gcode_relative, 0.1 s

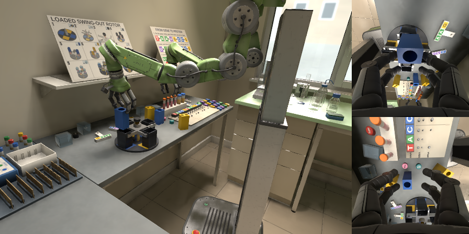R 462 -146 186, 0 0 -100, -97 25 0, 52, tips 19 -33 146, 18 34 147, -18 33 146, -18 -33 146. L 517 282 202, -4 -25 -97, 98 -20 1, 48, tips 18 31 147, 18 -33 147, -18 -29 146, -18 28 146. Base. Camera -13 1083 527, 31 -88 -35, -93 -35 7

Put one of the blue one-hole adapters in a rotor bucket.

T1 G91 G1 X0.0 Y0.0 Z0.0 A0.0 B0.0 C0.0 S51.7
T2 G91 G1 X-2.6 Y-2.1 Z0.0 A0.2 B0.2 C-0.9 S32.3
T2 M100 (thumb) 0.0 -1.4 -0.5
T2 M100 (index) 0.0 1.7 -0.5
T2 M100 (middle) 0.0 2.0 -0.3
T2 M100 (ring) 0.0 -2.0 -0.3
